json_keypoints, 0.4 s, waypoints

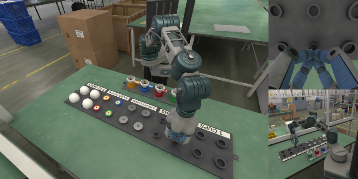R 655 -87 66, 0 0 -100, 97 23 0, 1, tips 0 -10 158, 10 0 158, 0 9 159, -10 0 158. Base. Camera 926 -265 575, -75 3 -66, 7 100 -3
{"arm": {"points": [654.5, -87.2, 185.9, 644.4, -89.6, 65.9, 664.6, -84.9, 65.9], "thumb": [0.0, -10.3, 157.8], "index": [9.8, 0.0, 158.1], "middle": [0.0, 9.4, 158.7], "ring": [-10.1, 0.0, 157.9]}, "base": [0.0, 0.0, 0.000]}

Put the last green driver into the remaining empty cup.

{"arm": {"points": [640.0, -83.2, 228.4, 630.3, -85.5, 108.4, 649.8, -81.0, 108.4], "thumb": [0.0, -2.6, 154.4], "index": [-2.9, 0.0, 150.7], "middle": [0.0, -3.8, 151.9], "ring": [0.7, 0.0, 151.9]}}
